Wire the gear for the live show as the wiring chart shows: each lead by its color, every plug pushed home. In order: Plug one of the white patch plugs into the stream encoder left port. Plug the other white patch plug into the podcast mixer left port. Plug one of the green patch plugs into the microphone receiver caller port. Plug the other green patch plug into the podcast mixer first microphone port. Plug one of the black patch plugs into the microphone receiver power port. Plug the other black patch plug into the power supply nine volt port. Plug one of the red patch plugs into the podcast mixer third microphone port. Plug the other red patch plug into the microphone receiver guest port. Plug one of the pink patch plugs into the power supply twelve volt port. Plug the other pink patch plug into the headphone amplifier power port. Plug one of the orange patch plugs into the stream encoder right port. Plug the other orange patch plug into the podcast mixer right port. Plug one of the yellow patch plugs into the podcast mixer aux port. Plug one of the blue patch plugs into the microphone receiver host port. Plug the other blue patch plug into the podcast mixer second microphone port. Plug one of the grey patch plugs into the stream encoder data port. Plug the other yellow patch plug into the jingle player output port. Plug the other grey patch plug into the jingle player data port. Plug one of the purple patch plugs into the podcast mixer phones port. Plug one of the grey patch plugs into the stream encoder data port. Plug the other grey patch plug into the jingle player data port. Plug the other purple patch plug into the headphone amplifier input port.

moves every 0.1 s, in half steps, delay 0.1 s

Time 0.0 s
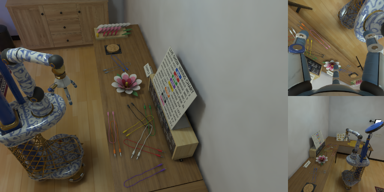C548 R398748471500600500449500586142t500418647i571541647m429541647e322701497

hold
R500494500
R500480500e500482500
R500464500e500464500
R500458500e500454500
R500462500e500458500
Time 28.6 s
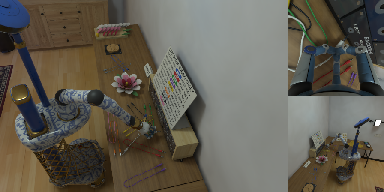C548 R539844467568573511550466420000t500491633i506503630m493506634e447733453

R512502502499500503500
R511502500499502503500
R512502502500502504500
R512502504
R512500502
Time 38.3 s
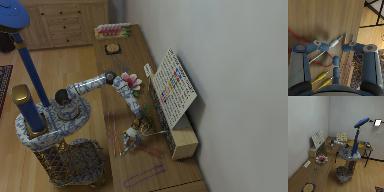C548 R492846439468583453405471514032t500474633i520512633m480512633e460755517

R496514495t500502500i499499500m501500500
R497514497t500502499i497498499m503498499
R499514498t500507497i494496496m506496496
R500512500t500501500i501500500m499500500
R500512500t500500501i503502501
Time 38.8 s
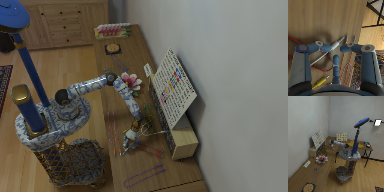C548 R491850438468582453405471514020t500479631i514508630m486508630e461757517

R500512500m495503503
R500508500
Ri501501501
hold
R500500500
hold
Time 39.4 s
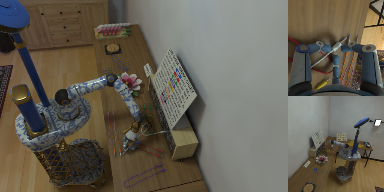C548 R492852438468583453405472514028t500478632i519511633m481511633e461758517

R500504500
R500508500
R500510500
R500508500
R500508500
R500510500
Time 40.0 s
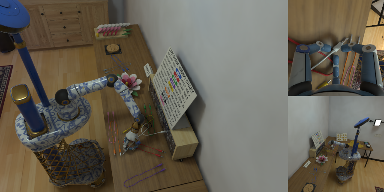C548 R492853438468583453405472514027t500478632i519511633m481511633e462760516

R500512500
R499498498
hold
Rm498498501
hold
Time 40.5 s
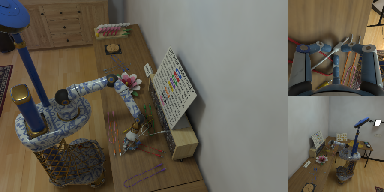C548 R492854438468583454405472514027t500478632i519511633m481511633e462760516

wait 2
R498504501t500505500i496497500m504497500
R500506500
R499508498t500505500i496497500m504497500
R498508496t500504500i495497500m504497500
R498508496t500503500i495498500m504496500
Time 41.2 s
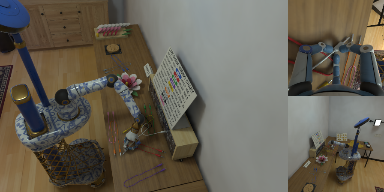C548 R492854438468583454405471514017t500484632i514508633m485510633e462760516

Rt500504500i495498500m504496500
R499510498t500504500i499500500m504496500
Rt500504500m504496500
R499510498t500499500m504495500
Ri500499500m504495499
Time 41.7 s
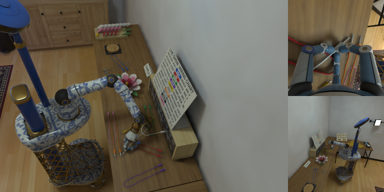C548 R492854438468583453405471514011t500487633i514509632m491508633e462760516

Rm504495499
Rt500504498i495497498m504495496
R498504496
R498500496
R498492496
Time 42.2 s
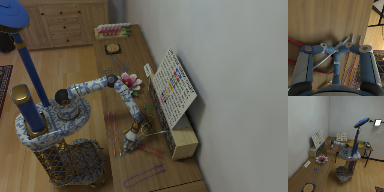C548 R492854438468583454405471514008t500487633i512507632m493507633e462760516

R499484498t500504498
R500474500t500504498i497499499m504496497
R500466500t500505497i497499498m505495496
R500458500t500506497i497498498m506494495
R502450499i496498498
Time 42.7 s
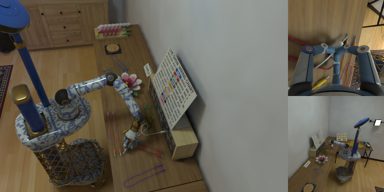C548 R492847438469583453405472514004t500489632i508505630m493507632e461755517

R500442500t500507496i497498498m507493494
R500438500t500505497i499499500m505494496
R500440500
R500448500t500505497m506493495
R500460500i498500499
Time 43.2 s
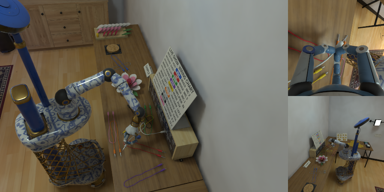C548 R492831438469583453405472514003t500489633i507503630m494507633e457747518

R498474501
R499488498
hold
hold
R500500500
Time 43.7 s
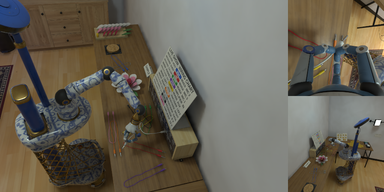C548 R492829438468583453405472514002t500489633i507503630m494507633e457745518

hold
R502494504500494500500
R505486507500486500500
R509478511498476501500
R513472514498468501500
R513468516498464501500
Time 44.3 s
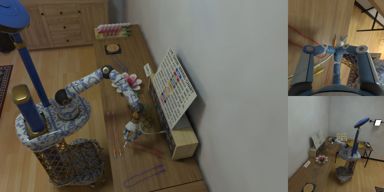C548 R494825440476582448404471499002t500489633i507503630m494507633e453741522

R515468515498464501500
R516468517496462502500
R514470518498462501500
R514470518498462501500
R515472515497464499500
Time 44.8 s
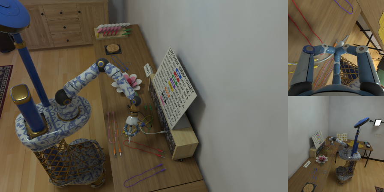C548 R498817444492581442409470470002t500489633i507503630m494507633e444731527

R516474517497464499500
R514476518497462499500
R513476516497462499500
R513478516497462499500
R516482517497462499500
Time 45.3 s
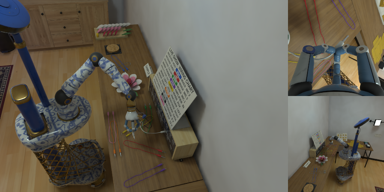C548 R503810448515580441426470440002t500489633i507503630m494507633e435721527

R514484518497462499500
R514486518497462499500
R516488517499462498500t500506496m507493494
R516490517499462498500
R513492516499462498500t500507495i496499497m508492493
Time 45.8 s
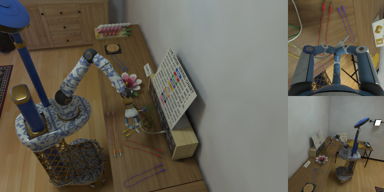C548 R507807453533578448448469421002t500489633i507503630m494507633e428712522

R513494516497462499500t500508495i495498497m509491492
R515496515499462498500t500507496i496499498m508492493
R516500517499462498500t500508495i496498497m509491492
R513502516499462498500t500509494i494498496m511490491
R514504518499462498500t500510493i493497495m512489489
